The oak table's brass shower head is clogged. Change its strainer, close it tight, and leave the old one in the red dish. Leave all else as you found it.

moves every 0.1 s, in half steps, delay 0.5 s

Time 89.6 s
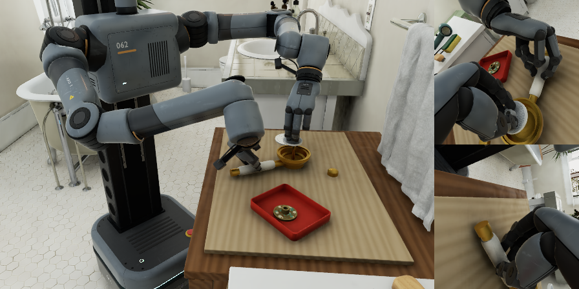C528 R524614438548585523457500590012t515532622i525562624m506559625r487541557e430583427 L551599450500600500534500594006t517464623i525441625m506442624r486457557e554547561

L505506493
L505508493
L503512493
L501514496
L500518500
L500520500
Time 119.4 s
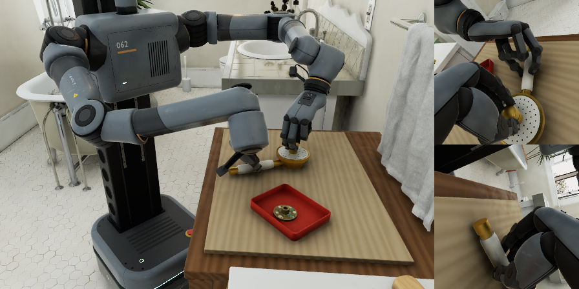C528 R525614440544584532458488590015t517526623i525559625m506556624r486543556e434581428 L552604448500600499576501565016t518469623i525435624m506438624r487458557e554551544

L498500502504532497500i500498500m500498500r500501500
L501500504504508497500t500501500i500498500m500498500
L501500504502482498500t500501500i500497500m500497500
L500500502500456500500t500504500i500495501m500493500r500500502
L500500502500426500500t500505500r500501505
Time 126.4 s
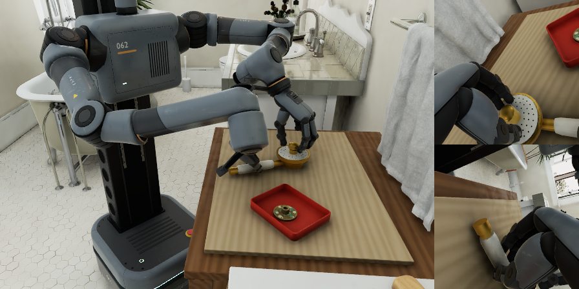C528 R525615440544584532458488590015t517526623i525559625m506555624r486543556e434581428 L551605447499600499411499545031t517478623i526430625m506430625r487460567e554555547

Lt500498499i500501499m500502499
L500500500500512500500t501492498i500505499m500507498r500500498
L500500500500532500500t501486496i499509498m500510497r500500497
L498500502500558500500t501485495i499509497m500510496r500500497
L498500502500584500500t501484495i499509497r500500497
L498500502500600500500t501484495r500500497e504472575
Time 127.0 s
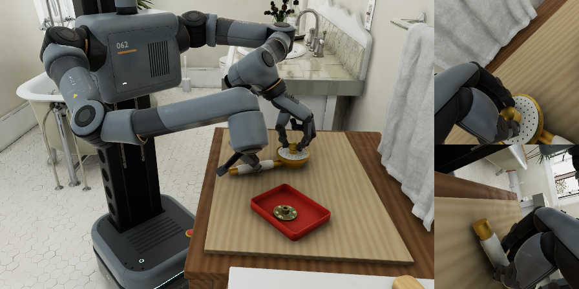C528 R525615440544584532458488590015t516526623i525559625m506555624r486543556e434581428 L551605447500600500403500526020t517471624i525436625m506434625r487460567e553556541

L498500502500604500500r500500497
L498500502500602500500r500500497
L498500502500594502500r500500497e497470525
L500500502500586502500
L502500502500582500500r500499498
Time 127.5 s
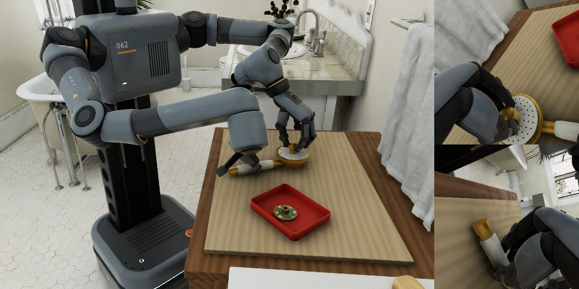C528 R525615440544584532458488590015t516526623i525559625m506555624r486543556e434581428 L551605447500600501428500569016t517470623i525438624m506436624r487460563e555552555

L502500502500584500500
L502500502500590500500e503512453
L500500500500598500500r500499499
L500500500500604500500e496526415
L500500502502606500500
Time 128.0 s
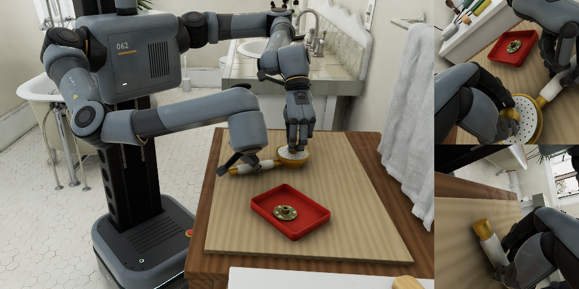C528 R525615440544584532458488590015t516526623i525559625m506555624r486543556e434582428 L551605448500600501507499600016t517470623i525438624m506436624r487460558e554547560

L500502502502606500500
L500502500502606500500e469506386
L500502500502594500500t500491498i500504499m500504499
L500500500504574499500t500499500i500499500m500500501
L500500502504548497500t500501500m500499500
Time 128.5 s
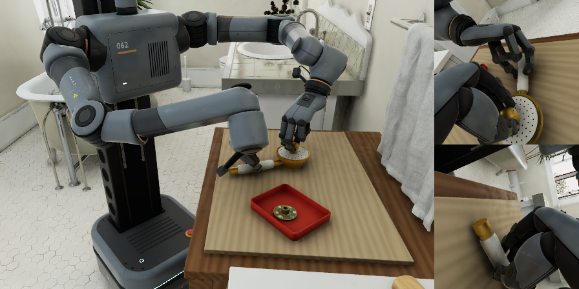C528 R525615440544584532458488590015t516526623i525559625m506555624r486543556e434581428 L552605448500600499582500558016t517470623i525438624m506437624r487458557e554552542

L500502502t500501500i500498500m500498500
L500502502502494498500t500501500i500498500m500497500
L500502502502468500500t500502500i500497500m500497500
L500500502502442500500t500506500i501493500m500495500r500501504
L500500502500416500500m500495500r500502506e533496587
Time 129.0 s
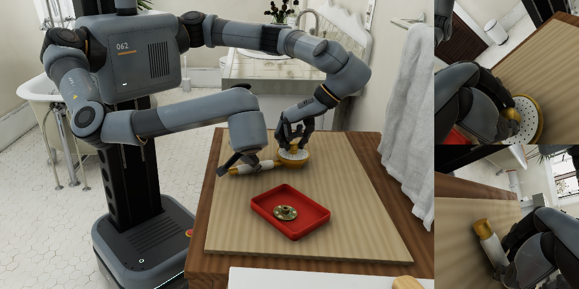C528 R525615440544584532458488590015t516526623i525559625m506555624r486543556e433582428 L552605447499600499598501479019t517472623i525437624m506436625r487458557e546553520

L498498502500400500500t500503500r500502506
L498498502500394500500r500501505e527480609
L498500500498394500500r500500504
L498500500498394500500
L498498500498400500500
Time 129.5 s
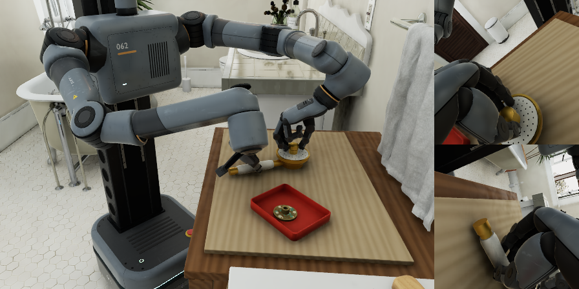C528 R525615440544584532458488590015t516526623i525559625m506555624r486543556e433581428 L552605447500600501600500506029t517476624i525432624m506431625r487459559e551554531

L498500500498412500500r500500501
L498500498498418500500
L498500498498420500500
L498498498498420500500e501526514
L498498498498414500500e504548497
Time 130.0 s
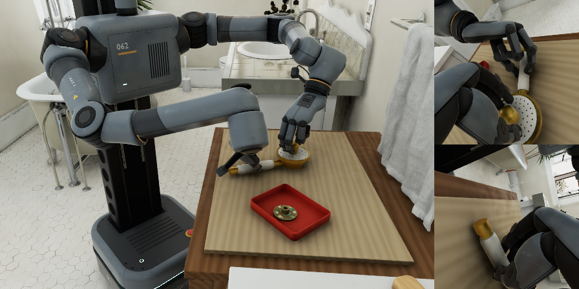C528 R525615440544584532458488590015t516526623i525559625m506555624r486543556e434582428 L552605448500600501551499586033t517478624i526429624m506428625r487460566e554547556

L500500498500404500500
L502500498500398500500
L501500496500396500500
L502500498500402498500t500496500i500503500m500505500e495522423
L500500498502422498500t500495500i500504500m500506500
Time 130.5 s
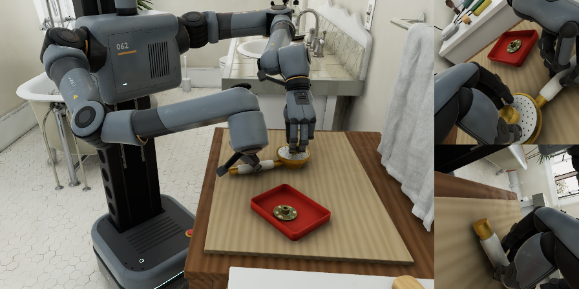C528 R525615440544584532458488590015t516526623i525559625m506555624r486543556e434581428 L551605448499600501476499597033t517478624i526429624m506428625r487460567e554550561

L500500500502448500500m500506499
L500500500502474500500t500496500i500504500m500506499
Lt500496500i500504500m500506500
Li500504500m500499500
Lt500501500i500504500m500499500
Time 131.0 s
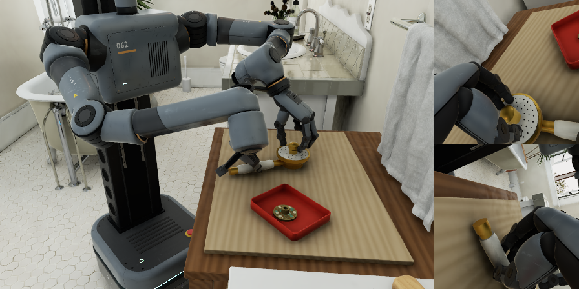C528 R525615440544584532458488590015t516526623i525559625m506555624r486543556e434581428 L551605447500600499409500542029t517476624i526430624m506431625r487460567e554556545

L498500500500508500500t500495499i500501500m500504499
L498500500500528500500t500489497i500504499m500508498r500500497
L500502502500554500500t501488497i500505498e507486547
L500502502500580500500t501488497i499507498m500508497r500500497
L500500502500598500500t501487496m500508497r500500497
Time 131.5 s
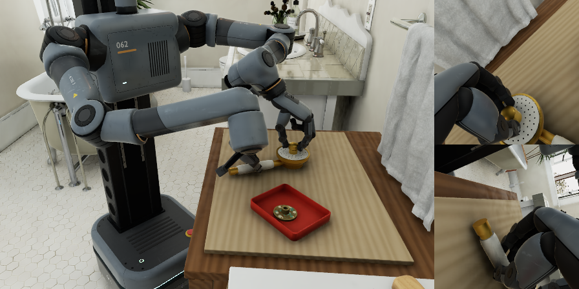C528 R525615440544584532458488590015t516526623i525559625m506555624r486543556e434581428 L551605447500600500403500525020t517472624i525435625m506435625r487460567e553557541

L498500502500604500500t501485495i499507497m500509496r500500497
L500500502500602500500t501483495i499508498m500510496r500500497e499470549
Re502500498 L500500502500594502500r500500497e499462527
L500500502500586502500t501483495i499508498m500510496
L502502500500584500500r500499498
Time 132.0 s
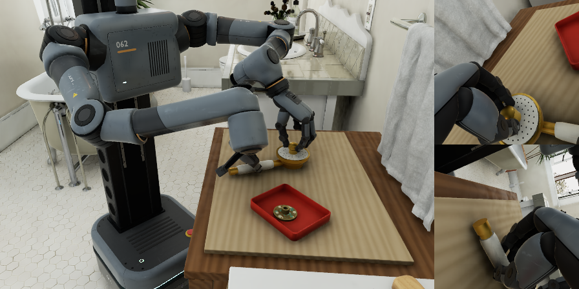C528 R525615440544584532458488590015t516526623i525559625m506555624r486543556e434581428 L551605447500600501425500567017t518470623i525436624m506436625r487460563e554554555

L502502500500584500500
Re502500500 L502502500500588500500e502506457
L502502500500596500500t501482494r500499499
L502500500500602500500
Rt504529490m500485491 L502502500502606500500
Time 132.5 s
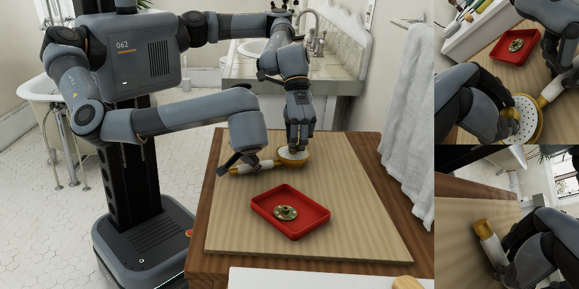C528 R525615440544584532458488590015t516526623i525559625m506555624r486543556e433581428 L551605448500600501504499600017t517470623i525437624m506437625r487460559e554547560

L500502500502606500500r500499499e480516390
L500502498502608500500
L498502498502600500500t500489497i500504499m500506498
L498502500504578499500t500498500i500501500m500501500r500501501
L498502500504552499500t500501500i500499500m500499500
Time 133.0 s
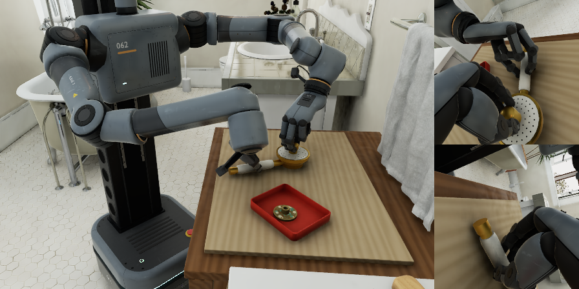C528 R525615440544584532458488590015t517526623i525559625m506555624r486543556e433581428 L552605448500600499579500561016t518470623i525437624m506437625r487458557e554553543

L500502500502526498500t500501500i500498500m500498500
L500502502502500498500t500501500i500498500m500497500
L500502502504472499500t500501500i500497500m500497500e511496526
L500500502502446500500t499505500i501494500m500494500r500501502
L500500502500420500500t499506499r500501505
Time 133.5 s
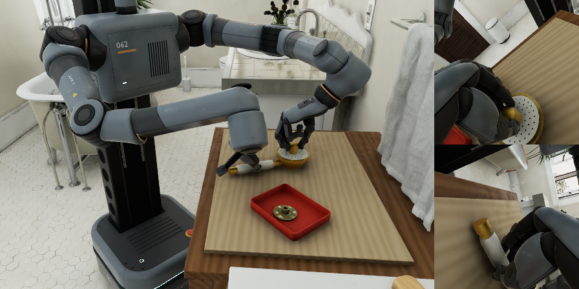C528 R525614440544584532458488590015t517526623i525559625m506555624r486543556e433581428 L552605447499600499598501481019t518472624i525437624m506437625r487458557e546554520

L500500502500404500500t499504500m500496500r500501506e534498601
L500500502500396500500t500501500r500500506
L498500502500394500500i500499500r500500504e521476606
L498498500498396500500
L498498500498400500500r500500501
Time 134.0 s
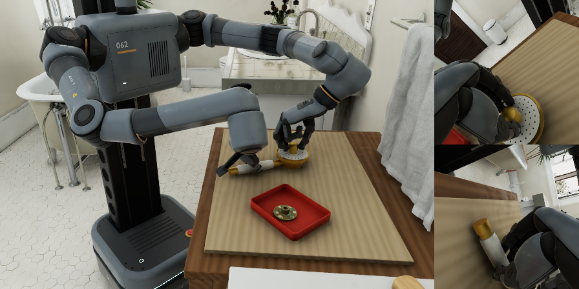C528 R525615440544584532458488590015t517526623i525559625m506555624r486543556e433581428 L551605447500600500600500503028t517476624i526431624m506431625r487459559e550554529

L498500500498408500500r500500501
L498500500498416500500
L496500499498418500500
Re500498500 L498500498498418500500e501528514
L498500498498414500500e504550497
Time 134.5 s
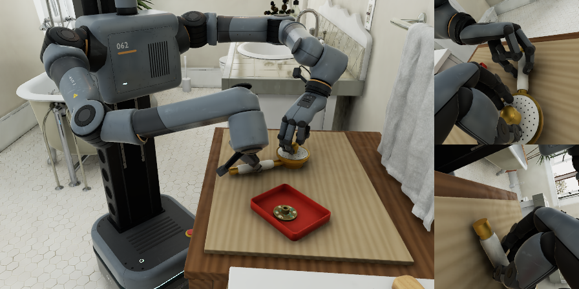C528 R525615440544584532458488590015t517526623i525559625m506555624r486543556e434581428 L552605448500600501554499584033t517478624i526428624m506428625r487460566e555548555

L500502498500404500500
L501500496500396500500
L501500496500396500500
L502500498500402498500t500496500i500503500m500504500e496520425
L502500500502420498500t500495500i500504500m500505500
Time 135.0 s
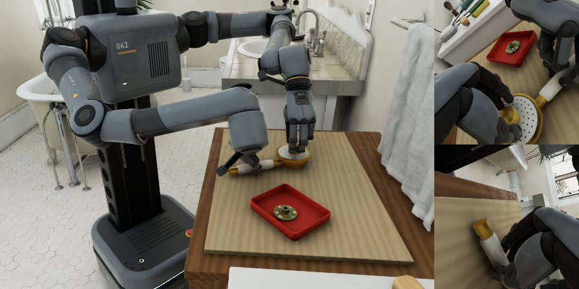C528 R525614440544584532458488590015t517526623i525559625m506555624r486543556e434581428 L551605448500600501479499598033t517478624i526428624m506428625r487460567e554550561

L502498500502446500500t500495500i500504500m500505500
L500500500502472500500t500496500i500504500m500505500
L500500500t500496500i500504500m500505500
Lt500496500i500504500m500506500
Lt500501500i500504500m500500499
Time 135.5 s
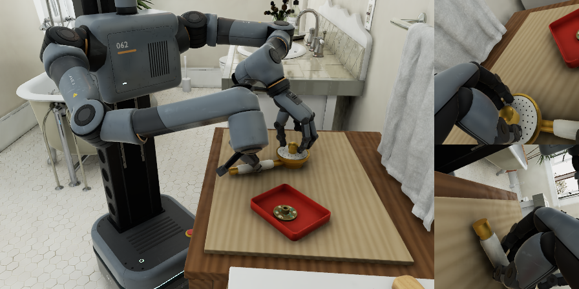C528 R525615440544584532458488590015t517526623i525559625m506555624r486543556e433581428 L551605447500600499410500543030t517476624i526430624m506430625r487460567e554557545

L500500500500506500500t500499500i500501500m500502499
L498502500500526500500t500490498i500503499m500506498r500500499
L498502500500552500500t501483495i500506498m500509497r500500497
L498500502500578502500t501479493i499509497m500511496e508476564
L498500502500596502500r500500497
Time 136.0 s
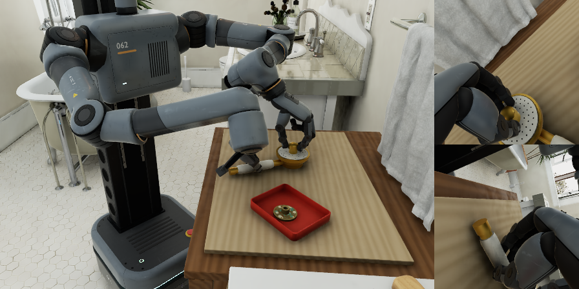C528 R525614440544584532458488590015t517526623i525559625m506555624r486543556e433581428 L551605447500600500403500526020t517472624i525436625m506436626r487460567e553558541

L498500502500604500500i499509497m500512495r500500497
L500500502500602500500r500500497
Re500500502 L500500502498594500500r500500497e498466529
L500500502498586500500
L502502502500584500500r500499497
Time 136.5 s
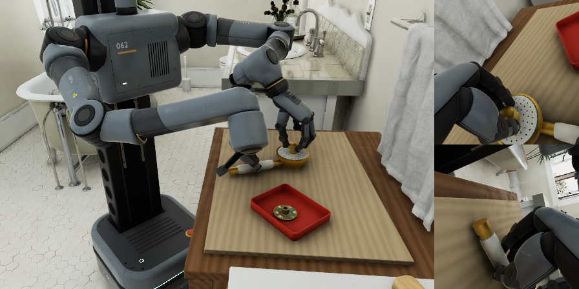C528 R525615440544584532458488590015t517526623i525559625m506555624r486543556e433581428 L551605447500600501425499566017t517470623i525436624m506436625r487460564e555554554

Rt502526492i499485493m500486492 L502502502502584500500
Rt503528491i499483493 L502502502500586500500
Rt503529490m500485491 L502502502500594500500r500499498
L502502502502602502500
Rt503525493i499486494m500487493 L502502500502606502500e491520400
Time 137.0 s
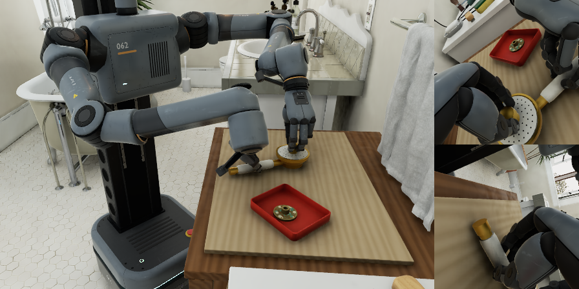C528 R525614440544584532458488590015t517526623i525559625m506555624r486543556e434581428 L551605448500600500503500600016t517470623i525437624m506436625r487459560e554548561

Rt502521494i499488495m500489494 L502502500502608500500
Rt503524493i499486494m500488493 L502502500502608500500e471506385
Rt503528491i499485494m500486492 L502502500502600500500t501487497i500505499m500507498
Rt503524493i499487495m500488493 L502502500502580500500t500497500i500501500m500502500e467490415
Rt502523494 L500502500502554498500t500501500i500499500m500499500
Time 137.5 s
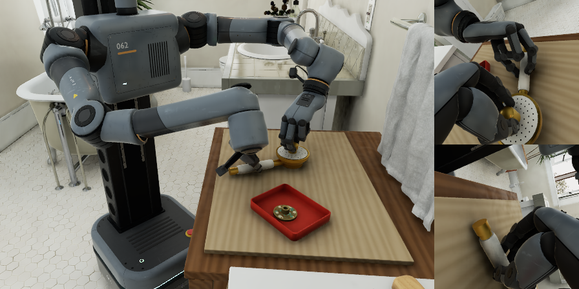C528 R525615440544584532458488590015t516525623i525559624m506555624r486543556e433581428 L551605448500600500578500563016t517470623i525437624m506437625r486458556e554554544

Rt503526492i499485494m500487492 L500502500504528497500t500501500i500499500m500499500
Rt503529490i499484493m500486491 L502502500504502497500t500501499i500498499m500498499
Rt504530490 L502502500502476500500t500502500i500498500m500497500
L500500502500450500500t500506500i501494500m500493500r500501503
L500500502500424500500i501493500r500501505
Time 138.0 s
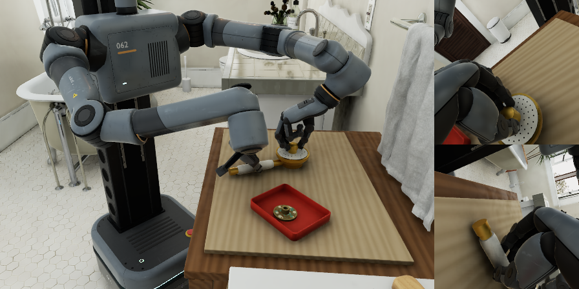C528 R525615440544584532458488590016t516525623i525559624m506555624r486543556e433581428 L552605448499600499598501482019t517471624i525436624m506436625r486458556e547553521

L498500502500404500500i500495501r500501505e534496599
Rt504527491i499486494m500487492 L498498502500396500500i500499501r500501506
Rt503522494i499488496m500489494 L498498502500394500500i500501500r500501505
Rt503521495i499489496e500502500 L498500500500396500500e510470594
Rt503522494 L498500500498398500500r500500502
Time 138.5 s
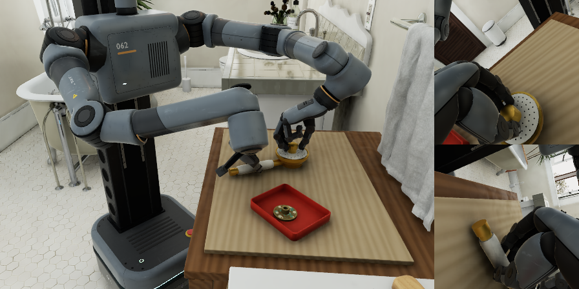C528 R525615440544584532458488590015t516525623i525558624m506555624r486543556e433581428 L552605448500600500600500501029t517476624i526431624m506430625r487458558e550554529

Rt504525492i499487494m500488493 L498500500498406500500
Rt504528491i499485494m500486493 L496500499498416500500r500500501
Rt504526492i499486495m500487493 L495500497498418500500
Rt504521494i499489496m500489494 L495500497498418500500e502524518
Rt504524493i499488495m500488493e500502502 L498500498498416500500e502546502
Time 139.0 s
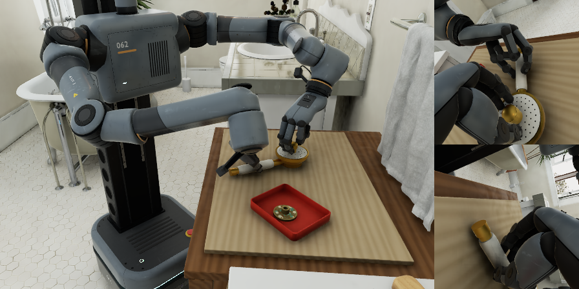C528 R525615440544584532458488590016t516525624i525559624m506555624r486543556e434581428 L552605448501600501556498583034t517478624i526429624m506428625r487460566e555548555

Rt504522494i499489495m500489494 L502500500500406500500
Rt504521494 L502500498500398500500
Rt504524493i499488495m500488494 L501498496500394498500
Rt504523493m500489494 L499500496500400498500t499496500i500503500m500504500
Rt504526492i499487495m500487493 L500500498500418500500t499494500i500504500m500506500
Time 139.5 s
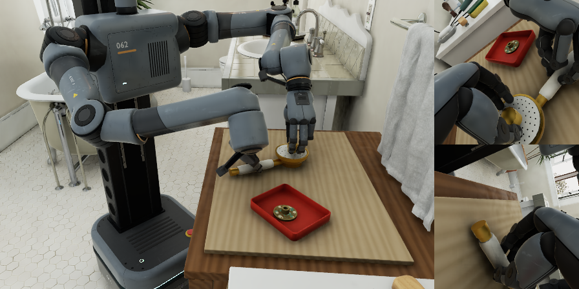C528 R525614440544584532458488590016t516525624i525558624m506555624r486543556e434581428 L551605448499600501480499598034t517478624i526429624m506428625r487460567e554550561

Rt505529490i499486494m500486492 L500502500502442500500i500504500m500506500e493506442
Rt505530490i499485494 L500502500502470500500t500495500i500504501m500506500
L500500500502490500500t500501499i500504500m500506499
Rm500485492 Lt500501500i499505500m500501500
Li499506500
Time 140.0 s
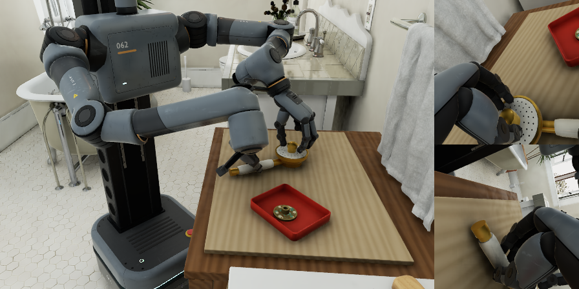C528 R525615440544584532458488590016t516525624i525558624m506555624r486543556e434581428 L551605447500600499410500544030t517477624i526430624m506430625r487460567e554558546

Li499505500
Li499506500m500500499
L500500500500504500500t501493499i500504499m500504499
L500500500500518500500t501485496i499507497m500508497r500500498
L498500500500534500500t502481494i499509496m500510496r500500497
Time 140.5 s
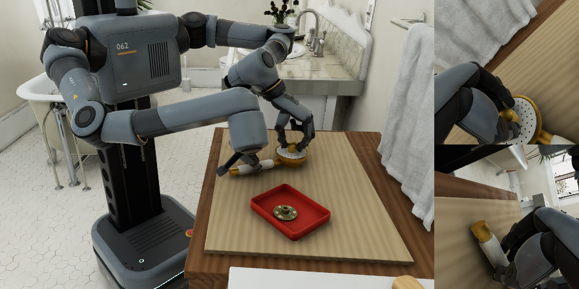C528 R525614440544584532458488590015t516525624i525558624m506555624r486543556e434582428 L551605448500600500403500525022t517475624i525437625m506435625r487460567e553557542

L496500501500554500500t502478493i499510496m500511495r500500497
L496500503500570500500t502476492i499511496m500513495r500500497
L496498503500576500500t502474490i499512495m500515493r500500497
L497498505500576500500t503471488i499513494m500517492r500500497e501474557
L497498505500578500500t503468486i499515494m500519491r500500497
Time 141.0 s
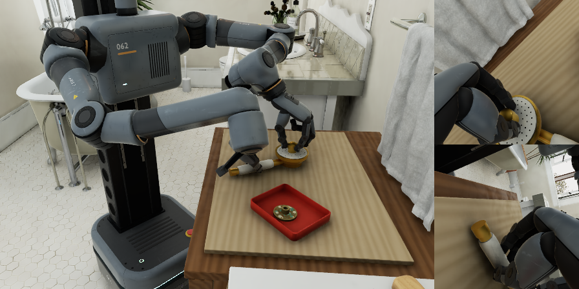C528 R525614440544584532458488590015t516525624i525558624m506555624r486543556e434582428 L551605447500600500406500534016t517472623i525442624m506436625r487460566e554557545

L499498504498578500500t503467485i499514494m500520490r500500497
L499498504498576500500t503466485i499514494m500522490
Rt506530490 L501498504500576500500r500499498
L502500502500578500500
L502500502500576500500
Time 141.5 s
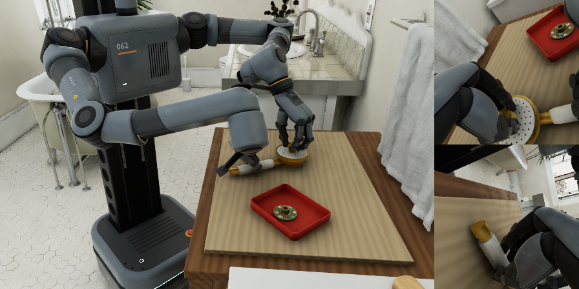C528 R525614440544584532458488590015t516525624i525558624m506555624r486543556e434581428 L550606448500600501446499584012t518469623i524445623m506436624r487460561e554552559

L503500504500578500500i499512495m500522489r500499499
L503500504500578500500
L503500504500578502500
L503500504502576502500
L503500504502578500500
